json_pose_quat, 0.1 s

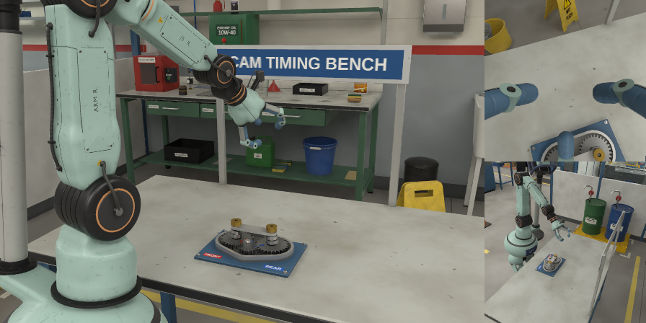R 476 -37 303, 72 -5 -69, -42 -82 -38, 60, tips 0 -38 140, 33 19 140, -33 20 139. Base. Camera -507 -695 581, 77 57 -29, 59 -80 -2
{"arm": {"position": [0.476, -0.037, 0.303], "rotation": [0.095, -0.874, 0.281, -0.384], "gripper": 0.060, "thumb": [0.000, -0.038, 0.140], "index": [0.033, 0.019, 0.140], "middle": [-0.033, 0.020, 0.139]}, "base": [0.000, 0.000, 0.000]}

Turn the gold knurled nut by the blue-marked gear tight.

{"arm": {"position": [0.477, -0.035, 0.305], "rotation": [0.094, -0.873, 0.274, -0.392], "middle": [-0.033, 0.019, 0.139]}}
